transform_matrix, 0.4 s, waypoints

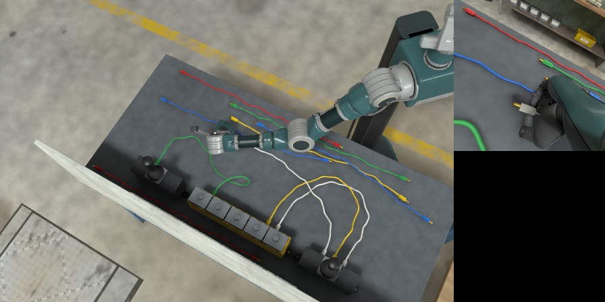R -159 -696 -4, -17 -21 -96, -76 65 -1, 6, tips 17 32 106, 18 62 108, 6 43 74, -10 40 66, -22 39 60. Base. Camera 666 -712 1760, -39 2 -92, 25 96 -9
matrix: -0.630 -0.758 -0.168 -0.159 -0.730 0.652 -0.206 -0.696 0.266 -0.007 -0.964 -0.004; gripper: 0.006; thumb: 0.017 0.032 0.106; index: 0.018 0.062 0.108; middle: 0.006 0.043 0.074; ring: -0.010 0.040 0.066; little: -0.022 0.039 0.060
base: 0.000 0.000 0.000

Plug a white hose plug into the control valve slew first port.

matrix: -0.638 -0.754 -0.153 -0.159 -0.724 0.656 -0.214 -0.696 0.262 -0.026 -0.965 -0.004; gripper: 0.003; thumb: 0.018 0.035 0.104; index: 0.019 0.056 0.105; little: -0.021 0.039 0.059
